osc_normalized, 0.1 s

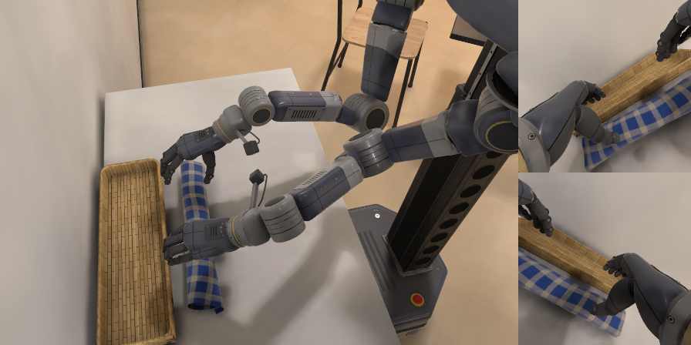R 634 -11 103, 34 15 -93, 94 0 34, 78, tips 15 0 124, 21 93 126, 4 93 126, -13 93 122, -27 95 107. L 645 165 98, 32 -18 -93, -93 11 -34, 82, tips 15 2 124, 21 -95 126, 4 -96 126, -13 -97 122, -27 -95 107. Base. Camera 606 608 904, -14 -59 -79, -97 23 0

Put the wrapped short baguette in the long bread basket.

[-0.018, 0.004, -0.036, 0.000, 0.000, 0.000, -0.63, 0.000, 0.000, 0.000, 0.000, 0.000, 0.000, 0.000, 0.000, 0.000, 0.000, 0.000, 0.000, 0.000, 0.000, 0.000, -0.021, -0.003, -0.031, 0.001, 0.000, -0.010, -0.66, 0.000, 0.031, -0.005, 0.000, -0.026, -0.005, -0.003, -0.017, 0.002, 0.000, 0.000, 0.000, 0.000, 0.000, 0.000, 0.000, 0.000, 0.000]
